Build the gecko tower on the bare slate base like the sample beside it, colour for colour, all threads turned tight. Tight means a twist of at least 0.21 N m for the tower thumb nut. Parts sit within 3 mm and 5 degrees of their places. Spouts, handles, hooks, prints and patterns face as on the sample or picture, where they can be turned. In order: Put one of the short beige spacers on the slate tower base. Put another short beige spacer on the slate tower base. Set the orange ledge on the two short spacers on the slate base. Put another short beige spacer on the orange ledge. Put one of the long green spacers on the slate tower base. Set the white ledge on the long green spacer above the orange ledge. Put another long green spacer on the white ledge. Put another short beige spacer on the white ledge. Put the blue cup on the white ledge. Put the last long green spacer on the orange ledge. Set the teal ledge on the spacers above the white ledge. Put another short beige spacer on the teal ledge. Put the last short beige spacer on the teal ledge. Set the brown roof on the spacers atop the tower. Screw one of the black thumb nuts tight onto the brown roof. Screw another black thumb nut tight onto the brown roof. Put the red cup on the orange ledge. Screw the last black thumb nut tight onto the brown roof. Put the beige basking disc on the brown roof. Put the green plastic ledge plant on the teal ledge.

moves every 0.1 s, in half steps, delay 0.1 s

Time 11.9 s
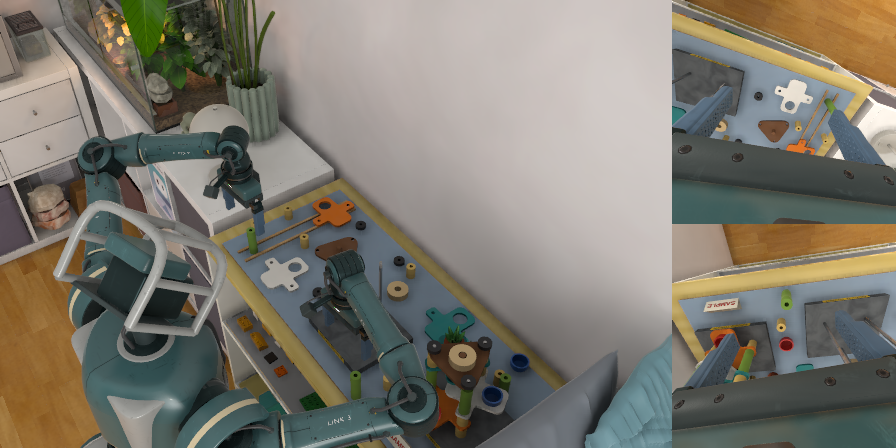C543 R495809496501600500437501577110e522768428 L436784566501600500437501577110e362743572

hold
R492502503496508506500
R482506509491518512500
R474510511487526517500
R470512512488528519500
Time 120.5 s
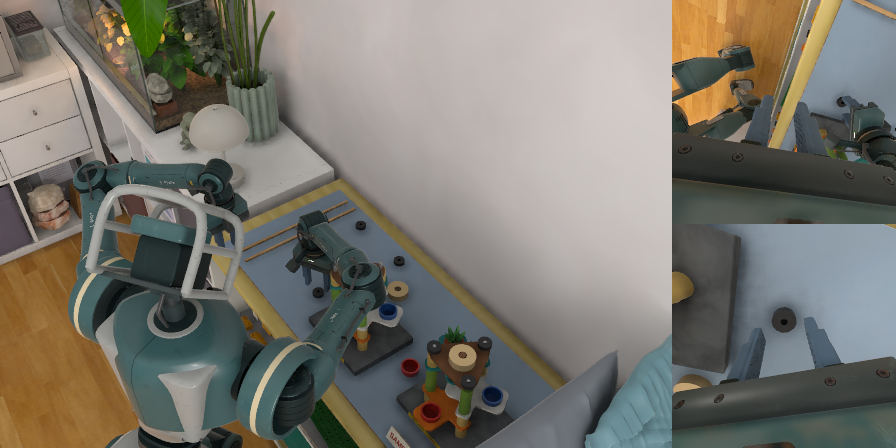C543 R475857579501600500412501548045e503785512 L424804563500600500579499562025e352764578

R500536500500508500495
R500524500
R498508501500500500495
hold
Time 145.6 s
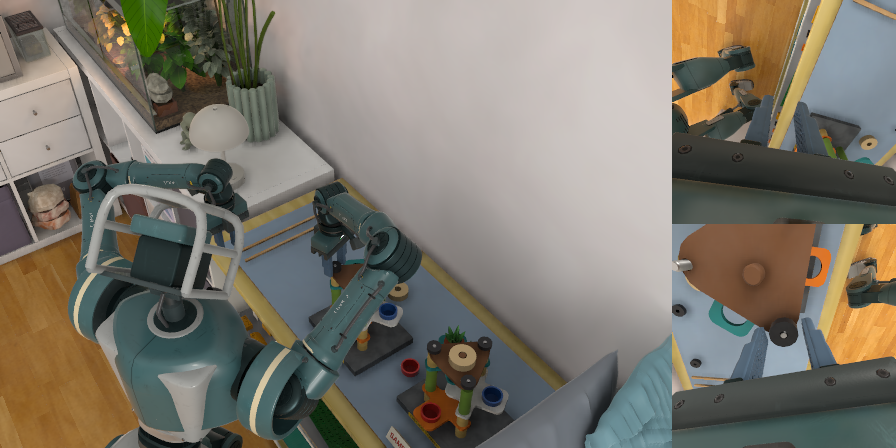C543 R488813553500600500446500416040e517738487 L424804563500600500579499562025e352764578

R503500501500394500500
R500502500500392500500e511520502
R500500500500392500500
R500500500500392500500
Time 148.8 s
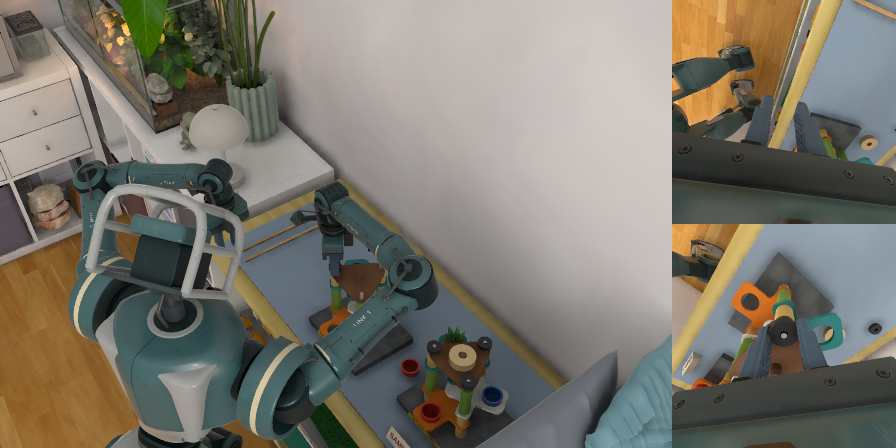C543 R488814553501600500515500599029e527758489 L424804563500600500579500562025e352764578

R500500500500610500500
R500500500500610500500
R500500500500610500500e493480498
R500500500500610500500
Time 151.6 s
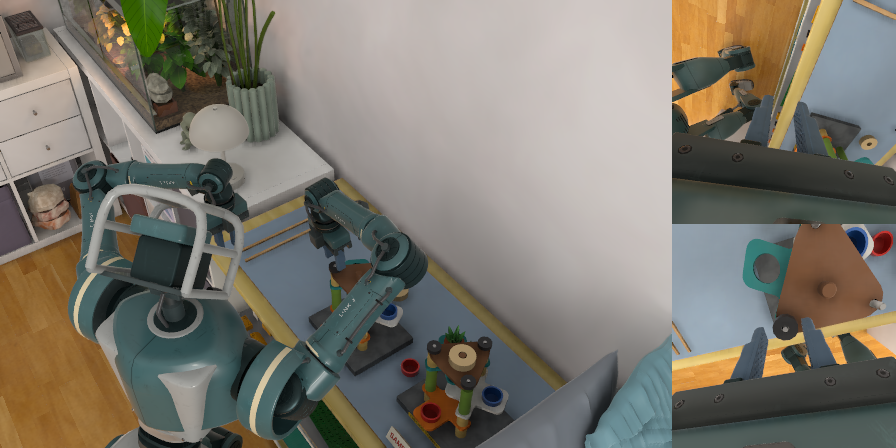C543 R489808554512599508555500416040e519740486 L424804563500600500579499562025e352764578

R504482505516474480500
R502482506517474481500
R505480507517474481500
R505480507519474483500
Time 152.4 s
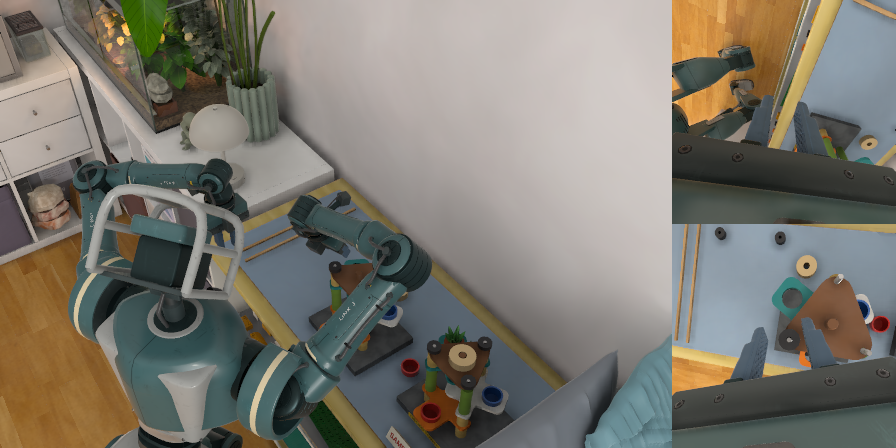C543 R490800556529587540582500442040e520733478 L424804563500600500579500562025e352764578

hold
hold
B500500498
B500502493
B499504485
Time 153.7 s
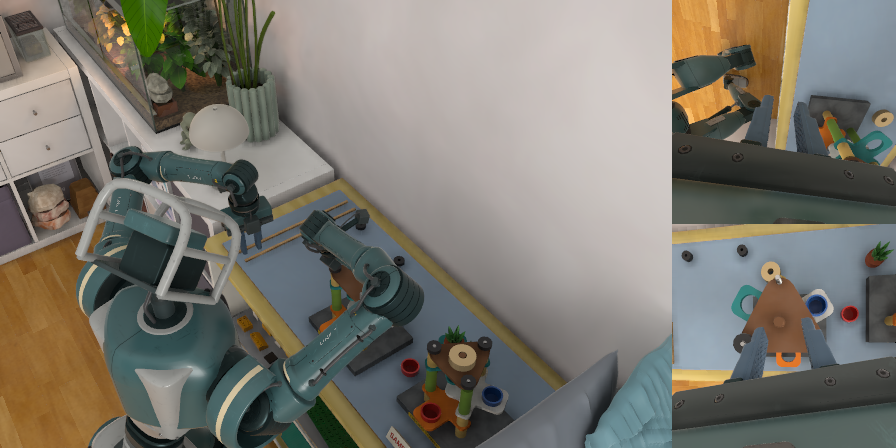C543 R502800540537587534568499426040e514733457 L439804562500600500590500543025e373764592

B497517425
B497518422
B497519419
B498520417
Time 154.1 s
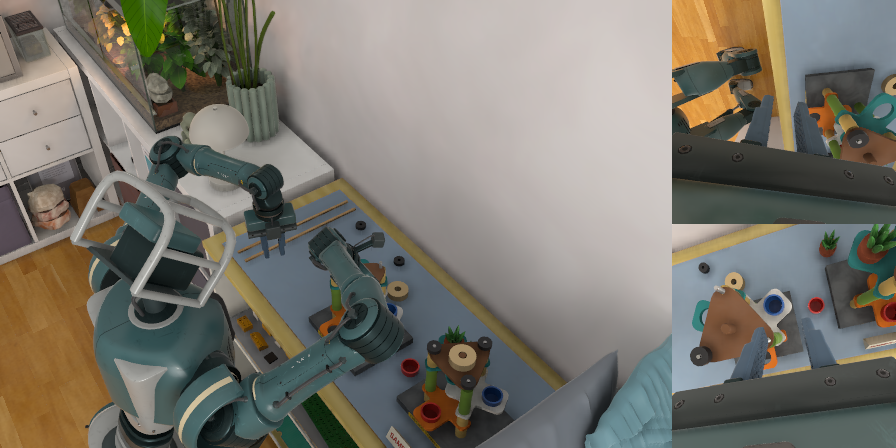C543 R510800522544587525550500413040e503733438 L453804557500600500598500522025e395764601

B498520416
B497520416
B497519418
B497519419
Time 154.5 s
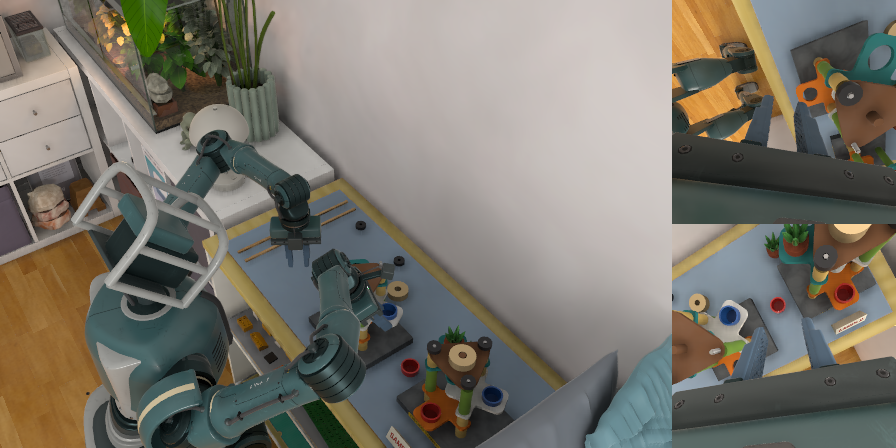C543 R514800500548587513526500404040e486733420 L468804548500600500600500497025e423764605

B497519421
B497518424
B498517428
B498516433
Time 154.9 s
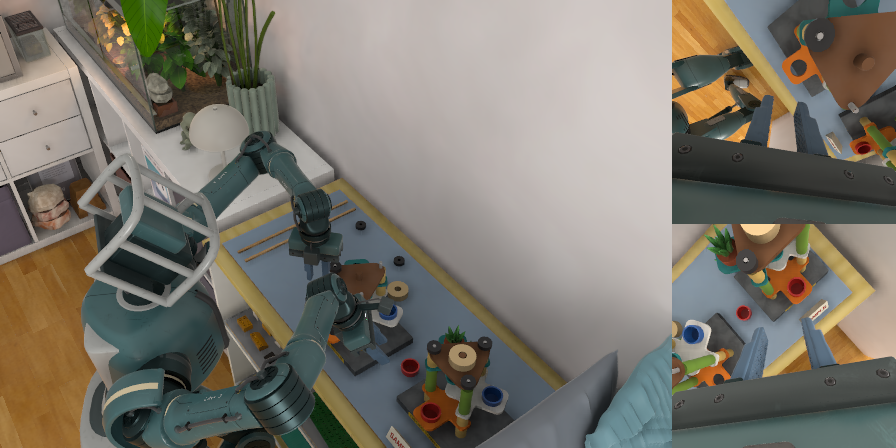C543 R513800478550587501503500400040e467733408 L479804536500600500596500473025e448764602

B498515438
B498513444
B498512450
B498510458
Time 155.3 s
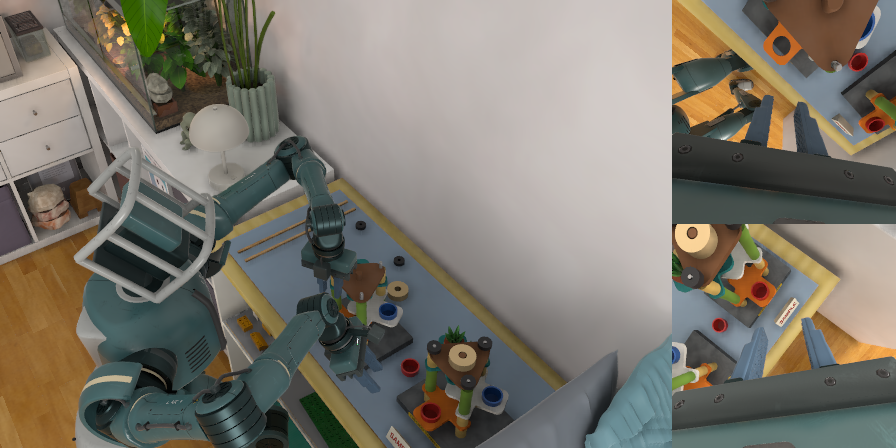C543 R508800462549587492484500401040e450733401 L486804525500600500590500456025e468764596

B498508466
B499506473
B499504481
B500502490
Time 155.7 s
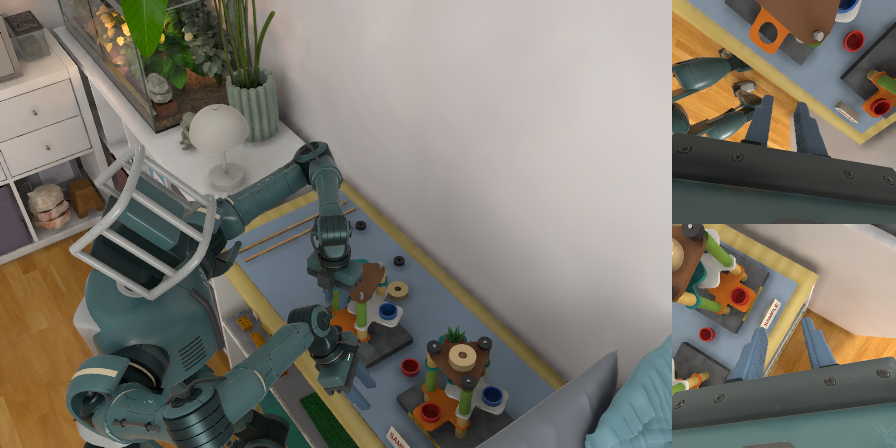C543 R504800453548587486474499404040e439733399 L488804518500600500584500446025e479764590

hold
hold
hold
hold
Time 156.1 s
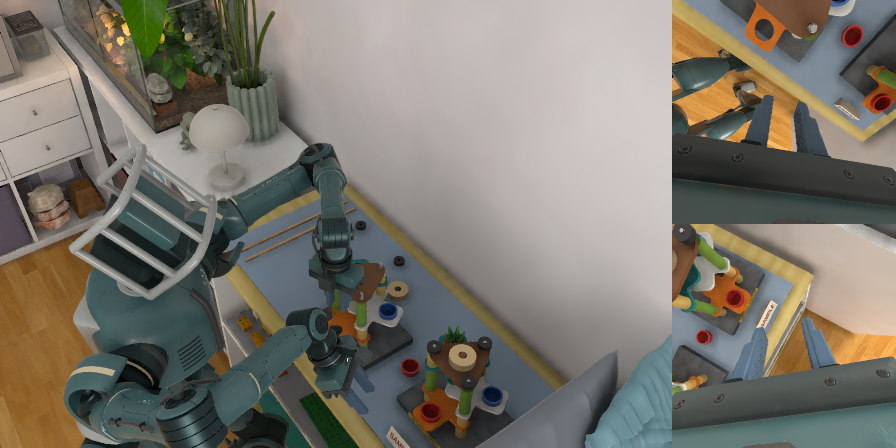C543 R503800452548587485472499404040e438733399 L489804517500600500583500445025e481764589

L502500525500498500500
L505500551500496500520
L506500578500494500500
L507500593500494500500
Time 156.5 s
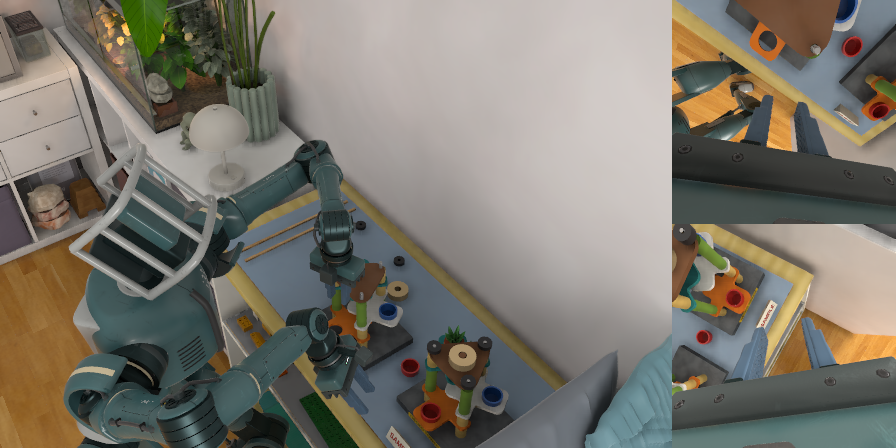C543 R503800452548587485472499404040e438733399 L490804524501600500584499446031e478765594

L510502600500494500500
L512504602500492500500
L514508601500492500500
L517514598502492499500
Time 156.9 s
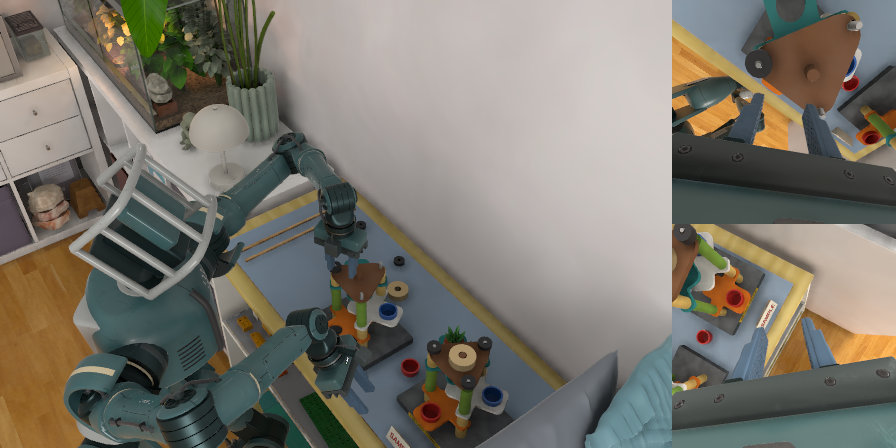C543 R503800452548587485472499404040e438733399 L492804545501600499587499451045e464770609

L524522593502492499500
L527530590501494502500
L532538586500494500500
L538544584502492499500
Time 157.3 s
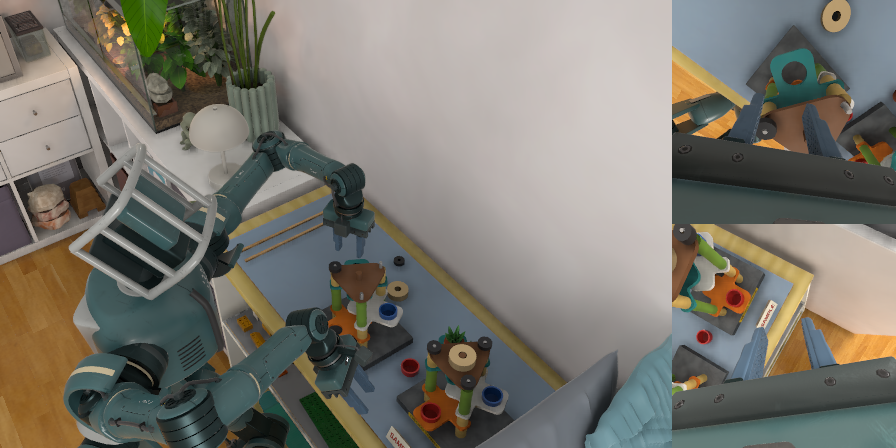C543 R503800452548587485472499404040e438733399 L497810565500600499590500455045e450775618

L542552578502492499500
L546558571502492499500
L550562563502492499500
L552566558499492498500
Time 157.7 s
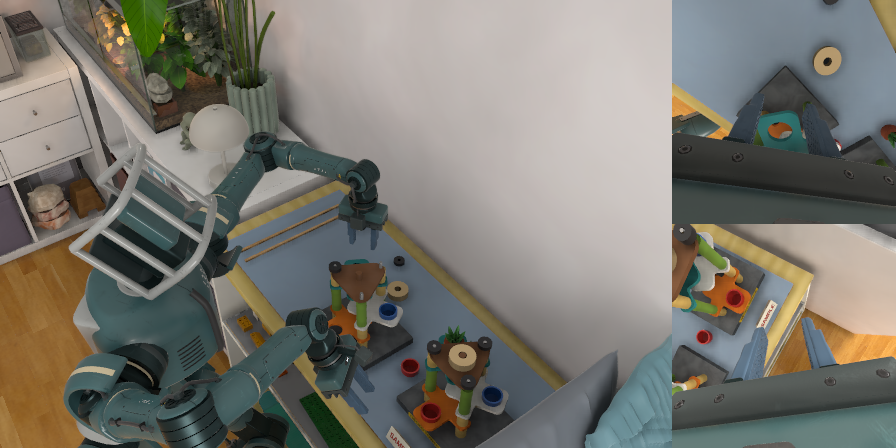C543 R503800452548587485472499404040e438733399 L506821581500600500592500461045e444777621

L553568554499494498500
L553570554500494500500
L552570552502492499500
Re500500500 L551572550501492497500e531504485
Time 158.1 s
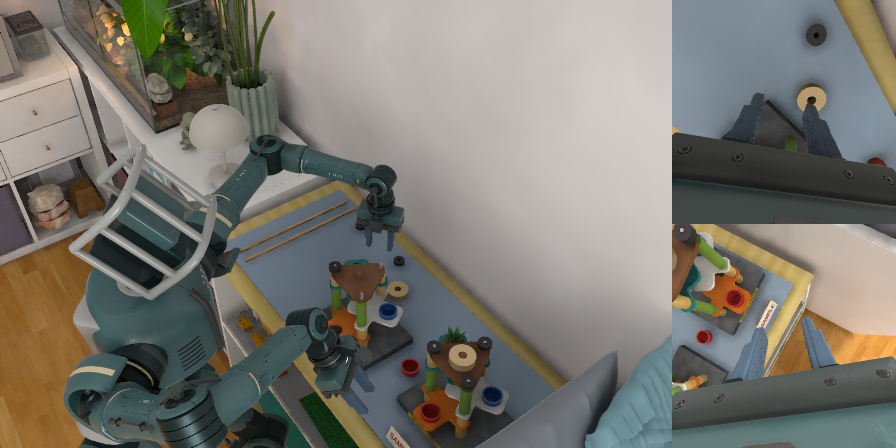C543 R503800452548587485472499404040e438733399 L517835594500600499594500466045e446779620

L551572550499492498500
L551568548499492498500
L540562537
L527550522501496497500
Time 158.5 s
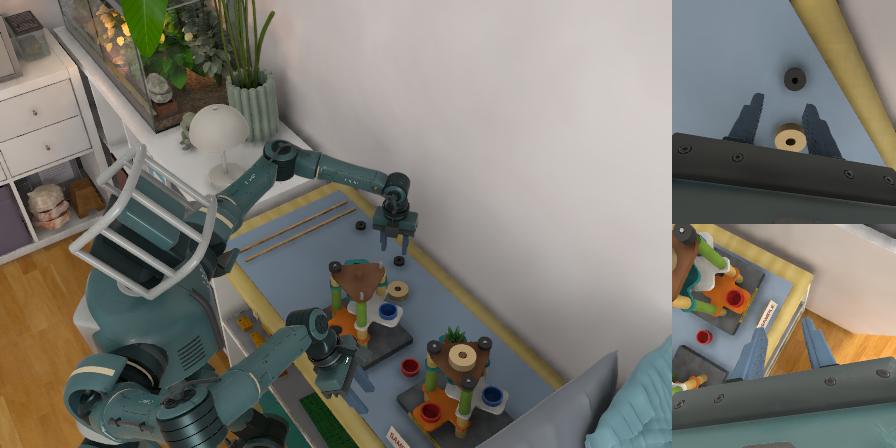C543 R503800452548587485472499404040e438733399 L527851604500600499596500471045e454781616

L513528508
hold
L502498499500500500500
hold
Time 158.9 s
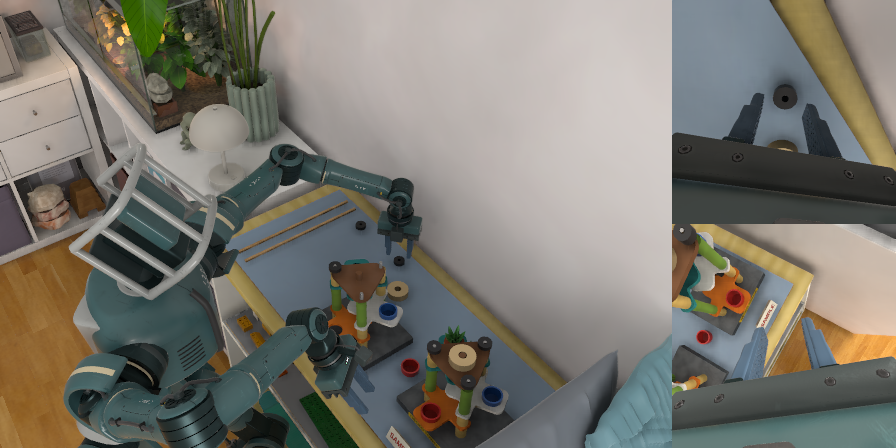C543 R503800452548587485472499404040e438733399 L530856606501600499596499472045e457783614

hold
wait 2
L500516500500506500500
L502532499500512500500
L501538497500510500500
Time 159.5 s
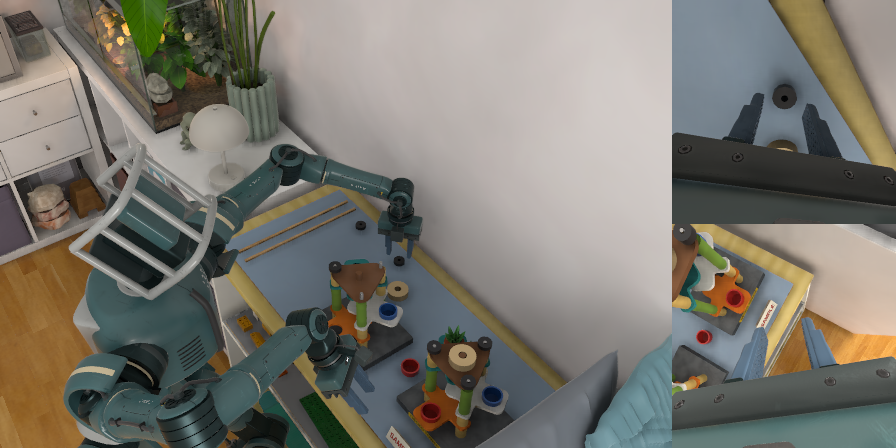C543 R503800452548587485472499404040e438733399 L530856606501600499596499471045e458783614

L499534498500504500495
L500520500
L500508500500500500495
hold
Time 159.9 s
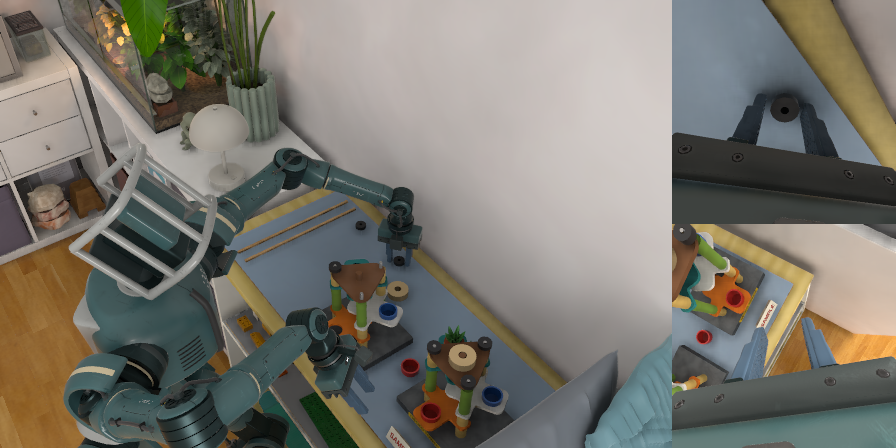C543 R503800452548587485472499404040e438733399 L530863606501600499594499467040e459785613

L500500500500500500495
hold
L500500500500500500495
hold
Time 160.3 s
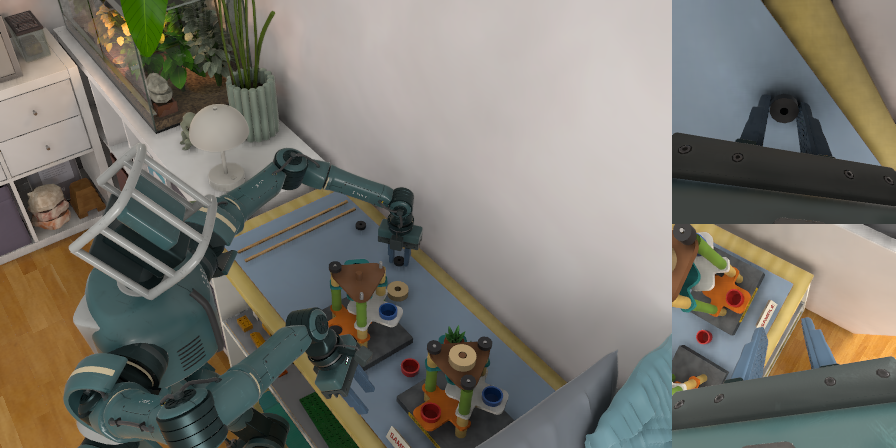C543 R503800452548587485472499404040e438733399 L530863606501600499594499467031e459785613

hold
R509514518499492498500 L498478494500500500495
R518530538499482496519 L495452487500500500495
R527544558500474494500 L490430472500500500504
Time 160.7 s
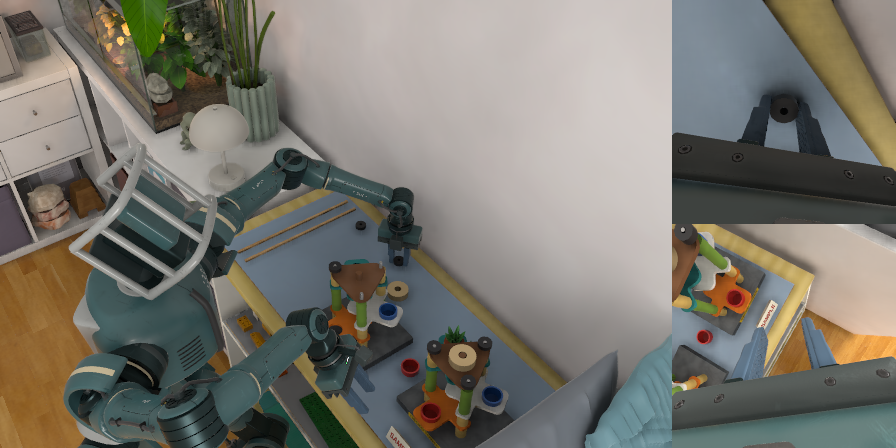C543 R504801453549586486474499403040e439733400 L530862606501600499594499466029e459784613

R531552570499468492500 L482420455
R533558575499464490500 L480414448500498500500
R535558577500464489500e544534540 L479416446
R535558577501464491500e542538540 L480418443
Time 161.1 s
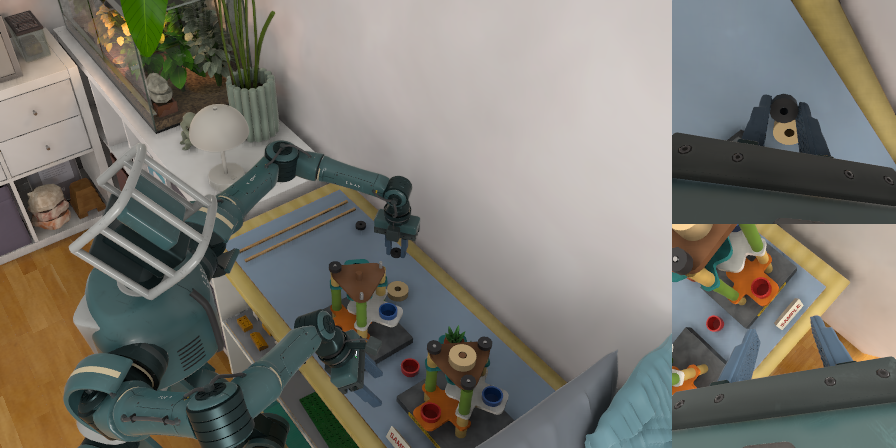C543 R510812467555583497496499400059e448739406 L527845598501600500594499467029e455781616

R535558577501464491500e539542539 L479418441499498503500
R533558575503466490500 L478418442
R533558575503466490500 L477420440500498500500
R533558577503464490500 L476424436500498500500
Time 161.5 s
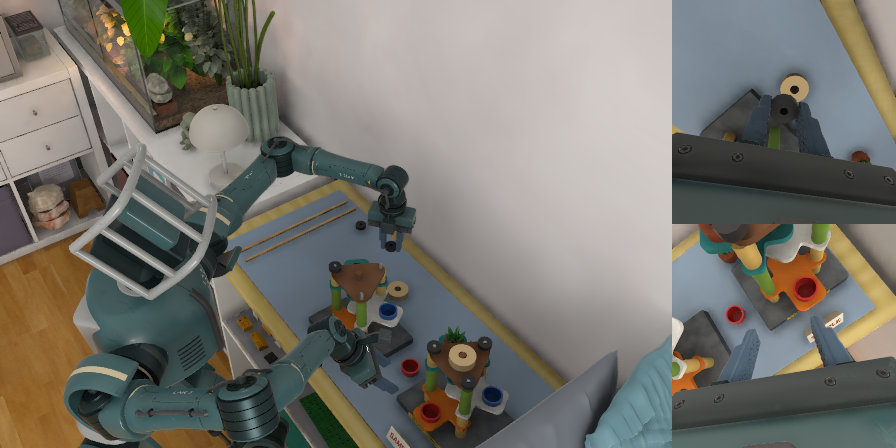C543 R518824483559580512521499402059e456748415 L522827585501600500595499468029e454778616

R535558577503464490500e529556541 L476428430e519478487
R535558575506464492500e526558544 L474434426
R533558575506464492500e522560545 L473440423501498502500
R532558574506466492500e517558549 L470454421
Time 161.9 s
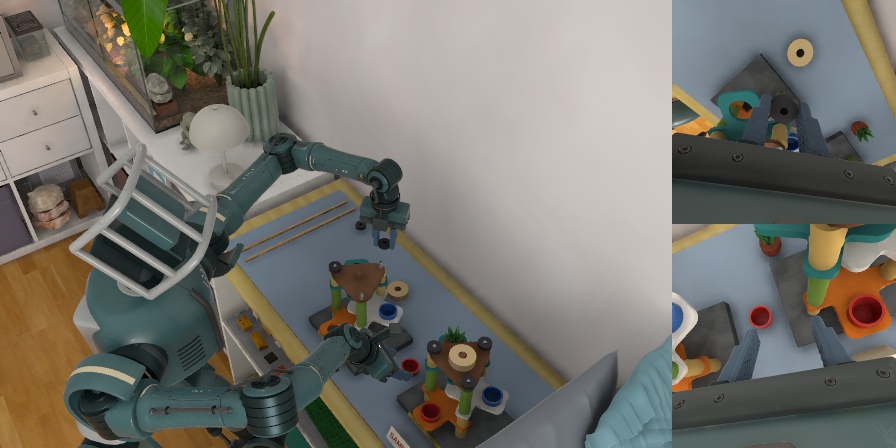C543 R525837500558576530546500411059e463761424 L516812571501600500595499469029e458773614

R531558572506466492500e515568548 L471466417498498501500
R526552557504472492500e510572535 L468480414
R519544536504480494500e506564517 L465488406
R510526518e500540506 L464498404500498500500
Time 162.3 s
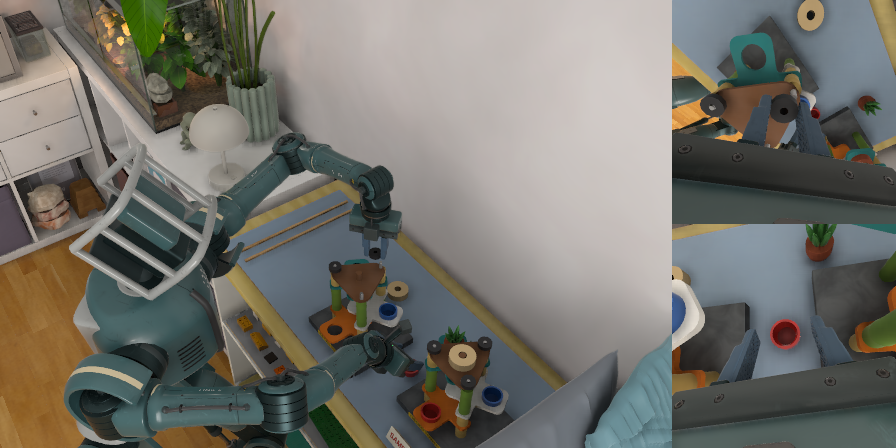C543 R531849514553572545566499424059e466774434 L510804553501600500596499470029e464770609

Re501518502 L466504408
R500500500500500500500 L472512427
L481518447
L491514474
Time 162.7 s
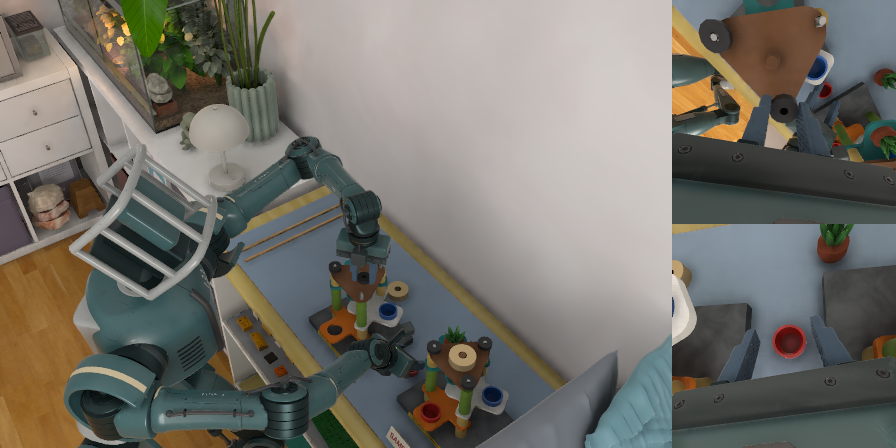C543 R532852517552571548569500427059e466780435 L503805535501600500596499471029e473768600

hold
hold
hold
R502516499 L501504502
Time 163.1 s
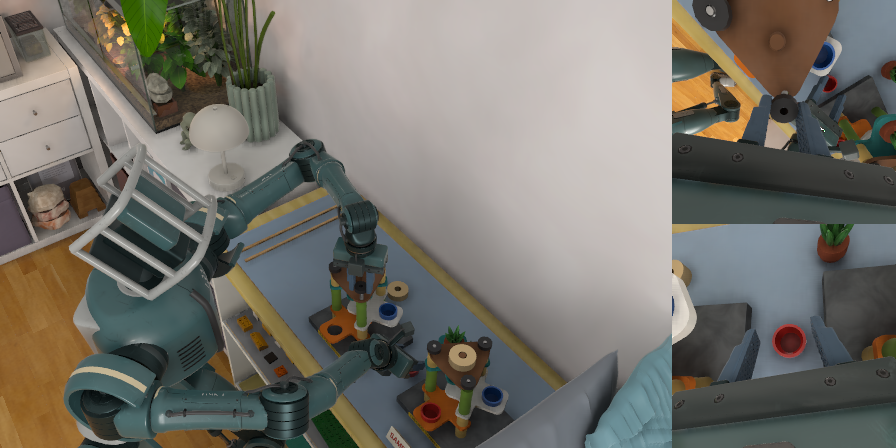C543 R532852517552571548569500427059e466780435 L502807531501600500596499471029e474768599

R502530499 L503510501
R500538500 L502514499
R500532500 L500514500
R498520501 L500512500
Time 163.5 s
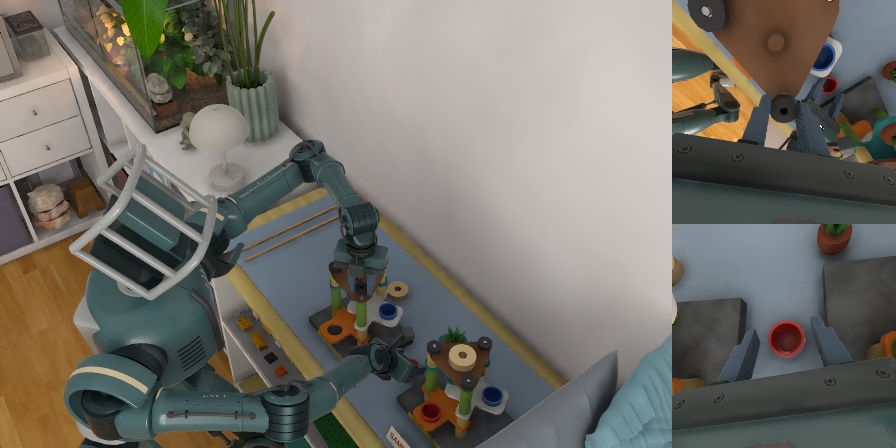C543 R532858516552571548569499427059e466784436 L502808531501600500596499471029e474768599

L500512500
L500512500
L500512500
L500508500
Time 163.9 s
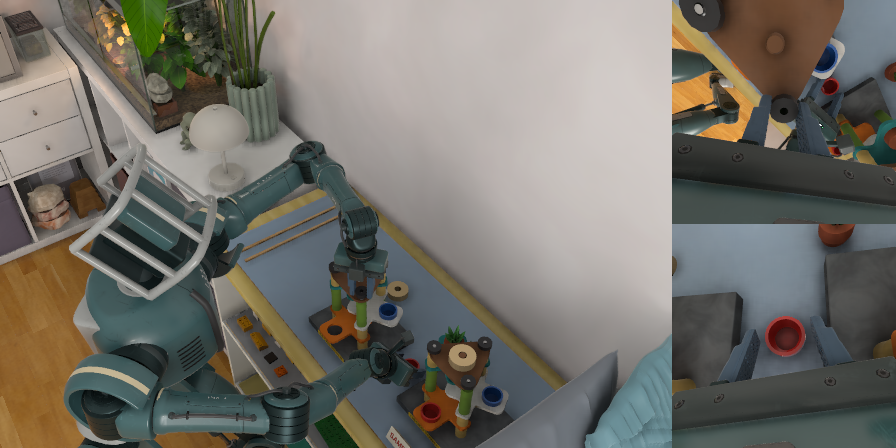C543 R532860516552571548569499427059e466786436 L502811531501600500596499471029e474770599

L500504500
L500500500500498500500
hold
hold
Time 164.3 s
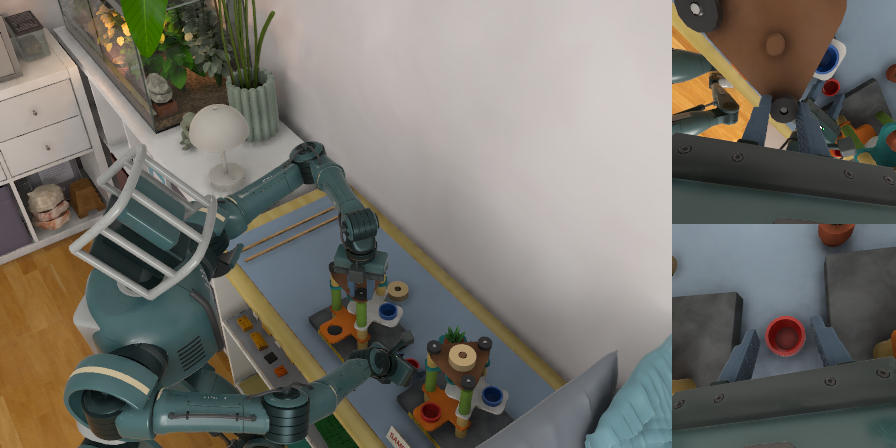C543 R532860516552571548569500427059e466786436 L502812531501600500596499472029e474770599

L500500500500544500500
L500500500500588500500e500498500
L500500500500606500500
L500500500500606500500
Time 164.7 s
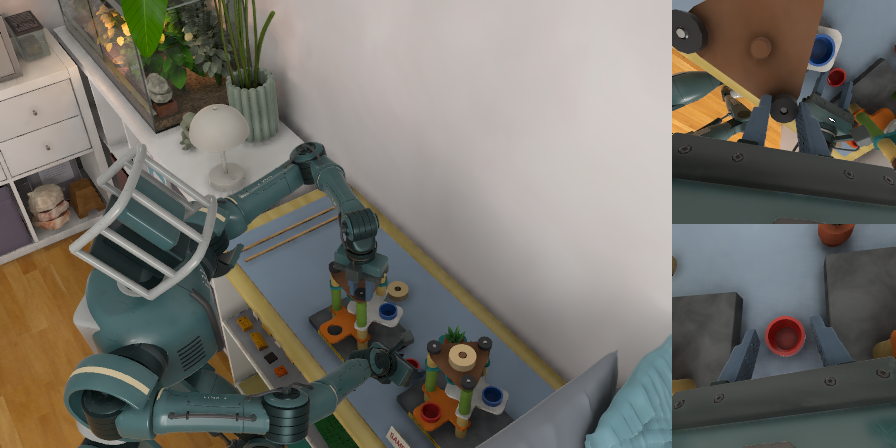C543 R532860516552571548569500427059e466785436 L502812531501600500583499444029e474770599

L500500500500608500500
L500500500500608500500
L500500500500608500500
L500500500500606500500e501500497
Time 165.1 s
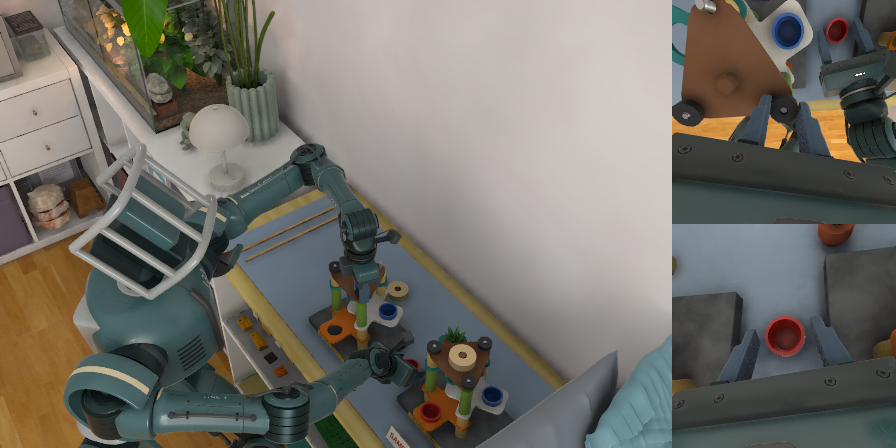C543 R532860516552571548569500427059e466785436 L502812531501600500518500402029e475771599

L500500500500608500500
L498500501500608500500
L498500501500608500500
L498500501500608500500
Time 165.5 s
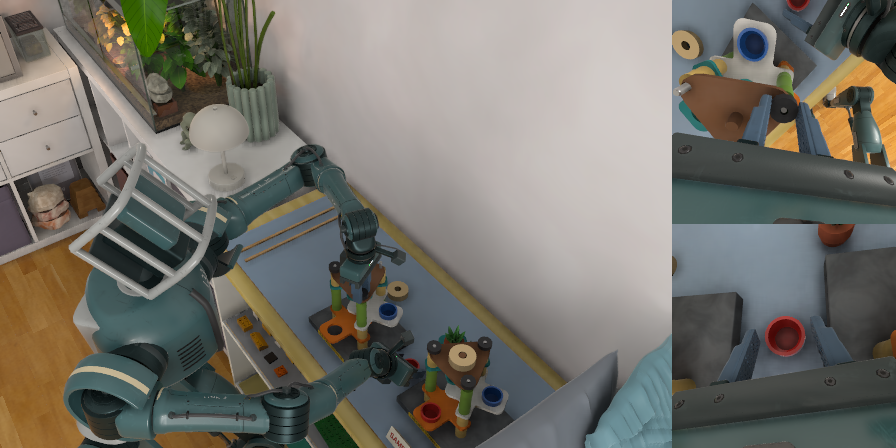C543 R532860516552571548569500427059e466785436 L502812531501600500443501418029e475772599

R500500500 L498500501500608500500e500502500
L498500501500606500500
L498500501500608500500
L498500501500608500500
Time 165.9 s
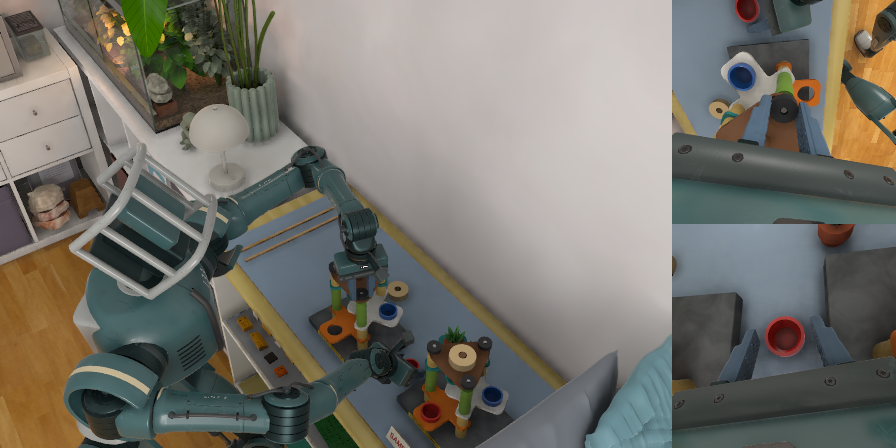C543 R532860516552571548569500427059e466785436 L502812531501600500402501483029e475773599

L498500501500608500500e500502500
L500500500500608500500
L500500500500608500500
L500500500500606500500
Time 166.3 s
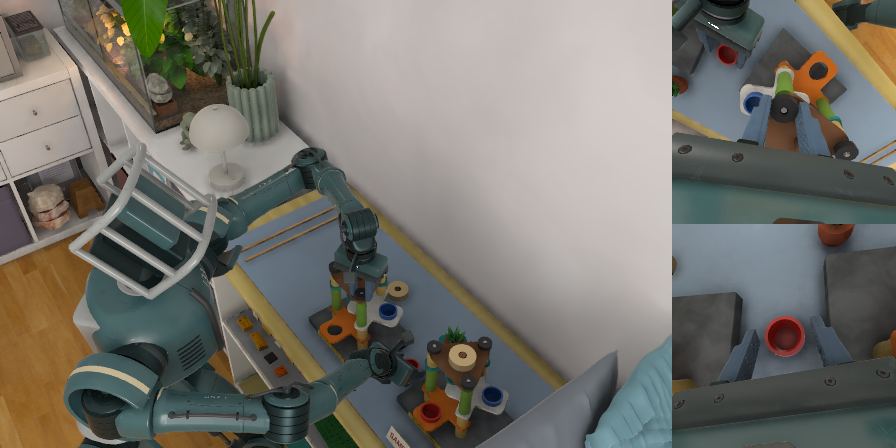C543 R532860516552571548569500427059e466785436 L502812531501600500419501558029e475774599

L500500500500606500500e500502500
L500500500500608500500
L500500500500608500500
L500500500500608500500
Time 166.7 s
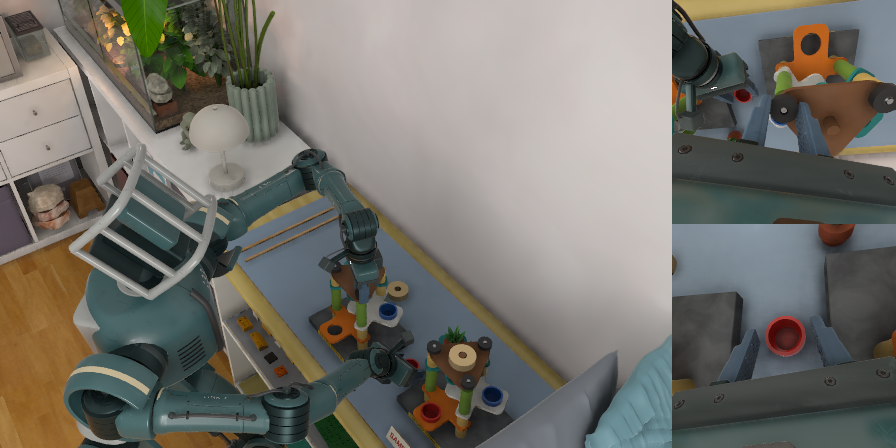C543 R532860516552571548569500427059e466786436 L502812531501600500484501599029e475775599

L500500500500608500500e500500500
L500500500500600500500
L500500500500564500500
hold
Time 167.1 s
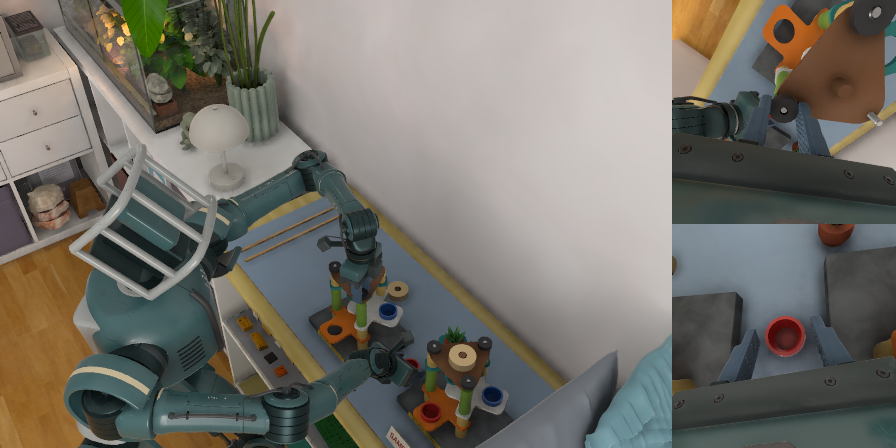C543 R532860516552571548569500427059e466786436 L502812531501600500558500582029e475776599

hold
hold
L500500500500500500511
L500500500500494500500
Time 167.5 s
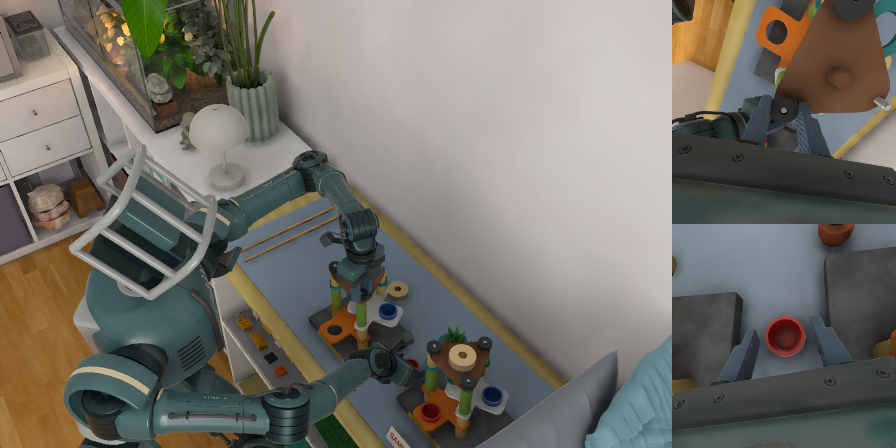C543 R532860516552571548569500427059e466786436 L502812531501600500566500575029e475776599

L500500500500458500500
L500500500500418500500
L500500500500400500500
L500500500500398500500e497488503
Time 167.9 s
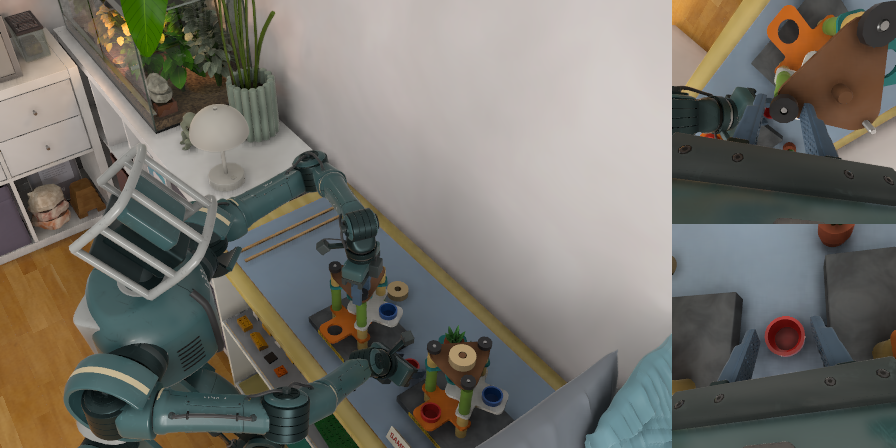C543 R532860516552571548569500427059e466786436 L502812531501600500532500595040e475776599

L500500500500396500500
L500500500500394500500
L500502500500396500500
L500500500500396500500
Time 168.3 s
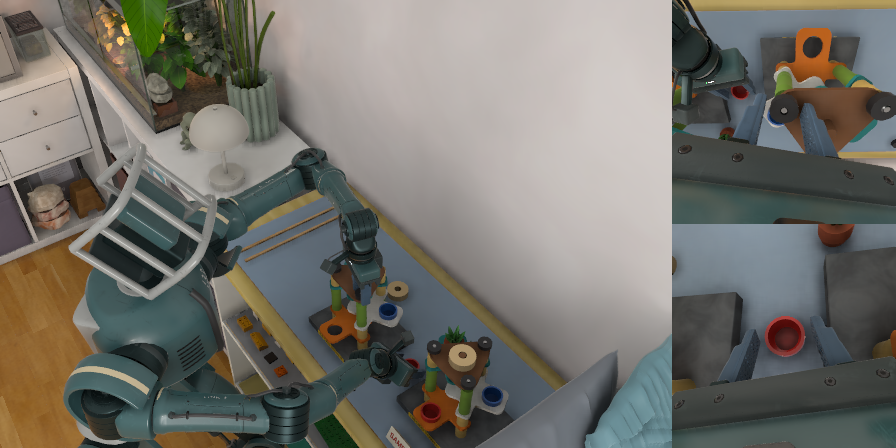C543 R532860516552571548569500427059e466786436 L502812531501600500457501590040e475774599

L500500500500396500500
L500500500500396500500
L500500500500396500500e498490501
L500500500500398500500
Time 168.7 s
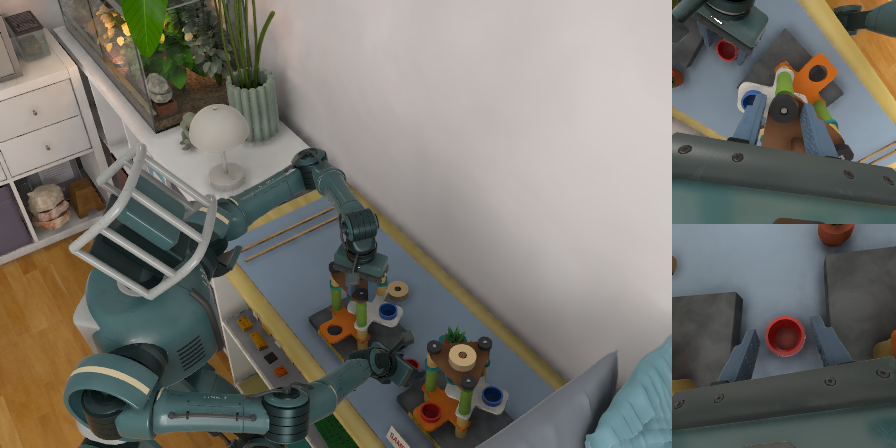C543 R532860516552571548569500427059e466786436 L502812531501600500406501535040e475774599

L500498500500396500500
L500500500500396500500
L500500500500396500500
L500500500500396500500
